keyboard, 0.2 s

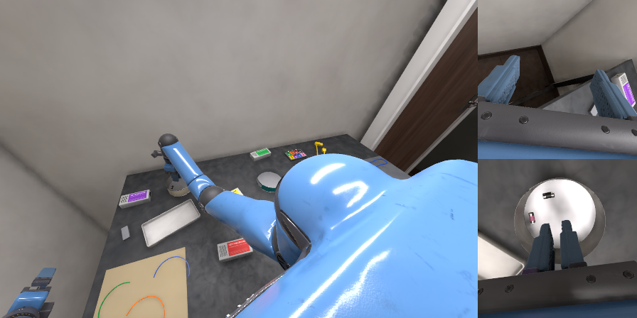R -321 614 553, -10 99 0, 5 0 100, 14. L -556 564 84, -64 58 50, 26 -45 85, 94. Base. Head -46 41. Camera 694, 0 66 75, 100 0 0

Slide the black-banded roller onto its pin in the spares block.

R> a15 f1 s4 q1 l1
